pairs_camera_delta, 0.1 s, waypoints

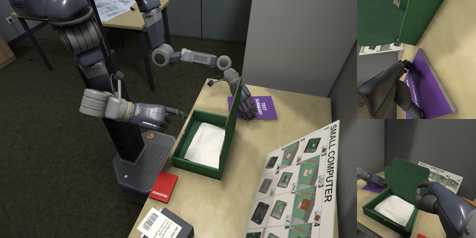R -35 7 747, 44 33 83, 89 -4 -46, 0, tips 33 78 94, 28 109 121, 6 40 64, -10 38 59, -22 37 54. L 324 -53 1086, 62 55 56, 1 -72 70, 96, tips 10 34 108, 21 -127 110, 3 -125 113, -12 -120 114, -28 -117 93. Base. Camera 786, -9 -68 -73

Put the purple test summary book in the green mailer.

R: position x=+1 y=-1 z=+0 rotation rx=-0.1 ry=-0.1 rz=+0.2 index index_x=+0 index_y=+0 index_z=+0 middle middle_x=+0 middle_y=+0 middle_z=+0 ring ring_x=+0 ring_y=+0 ring_z=+1 little little_x=+1 little_y=+0 little_z=+0 | L: position x=-27 y=-6 z=+16 rotation rx=-0.7 ry=-6.5 rz=-6.2 grip=-1 thumb thumb_x=+4 thumb_y=-5 thumb_z=+3 index index_x=+1 index_y=+5 index_z=+3 middle middle_x=+0 middle_y=+2 middle_z=+1 ring ring_x=+0 ring_y=+0 ring_z=+0 little little_x=+1 little_y=+0 little_z=+0 | base forward=+0 left=+0 turn_left=+0.0
